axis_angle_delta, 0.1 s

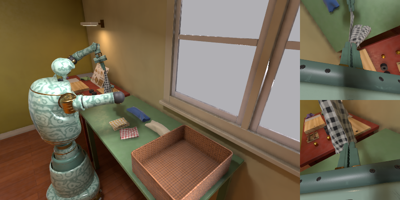R 515 88 197, 39 89 -22, 92 -40 1, 2. L 510 188 423, 20 -18 -96, -70 66 -27, 2. Base. Camera -78 -1315 819, 55 72 -43, 79 -61 0

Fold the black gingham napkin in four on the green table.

right position: -0.4 -0.9 0.6; rotation: -0.78 0.33 0.53 3.8; gripper: 0.0
left position: -0.7 0.6 -0.2; rotation: 0.42 -0.34 -0.84 8.9; gripper: 0.0
base: 0.0 0.0 0.0
